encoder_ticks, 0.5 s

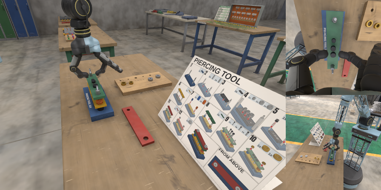R joints 18 39 -5 133 16 6 23, 490 -182 150, 3 -4 -100, 50 -86 5, 29, tips 0 -27 158, 30 122 159, 0 25 160, -30 125 157. Torso joints 735. Base. Camera -144 -483 471, 84 9 -54, 11 -99 1
2251,2491,1993,3561,2225,2118,2307,29,0,-27,158,30,122,159,0,25,160,-30,125,157,735,0,0,2048

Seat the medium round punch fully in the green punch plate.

2253,2499,1996,3559,2226,2112,2307,29,0,-27,158,30,125,156,0,25,160,-30,125,157,735,0,0,2048
